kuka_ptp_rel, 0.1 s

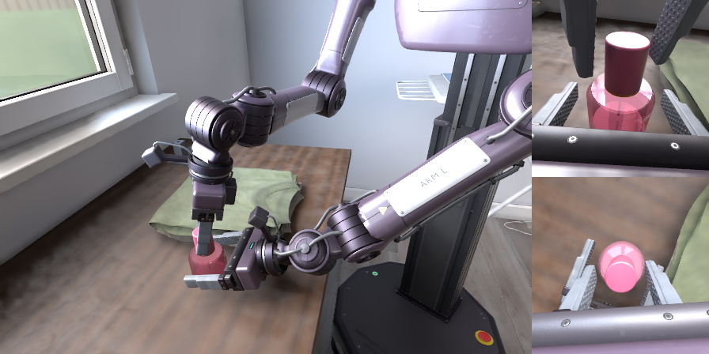R joints 20 5 -16 82 8 -90 38, 588 -196 99, 21 -13 -97, -53 -85 0, 56. L joints 41 -8 -86 27 11 21 -129, 591 -202 40, 52 -81 -26, -84 -54 0, 96. Torso joints 790. Base. Camera 772 209 449, -56 -67 -49, -74 67 -7

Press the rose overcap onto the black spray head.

R: PTP_REL {A1 -0.02, A2 0.02, A3 0.01, A4 0.07, A5 0.00, A6 -0.05, A7 -0.01}
L: PTP_REL {A1 -0.08, A2 0.58, A3 -0.10, A4 0.91, A5 0.08, A6 -0.34, A7 0.00}
